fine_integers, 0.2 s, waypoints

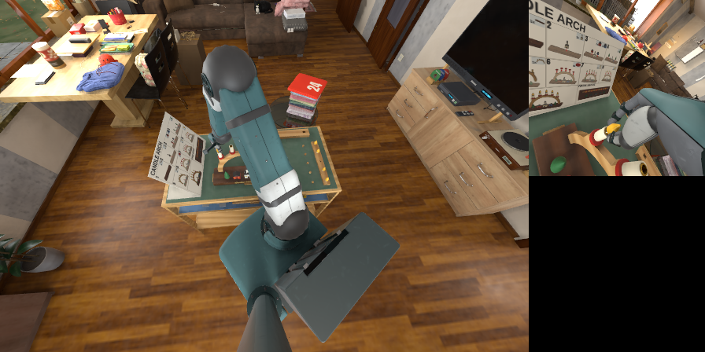R 575 -43 999, 0 0 -100, 99 -11 0, 3, tips 10 33 125, 22 57 126, 7 45 69. Base. Camera -9 131 1709, 38 -31 -87, -63 -77 0
57496,-4265,99857,23441,20914,29,266,970,3315,12455,2187,5688,12558,659,4474,6937,0,0,0

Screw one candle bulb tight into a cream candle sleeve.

57500,-4278,99783,23443,20925,33,0,1795,4602,12111,1895,4523,12070,660,4466,6850,5,0,4
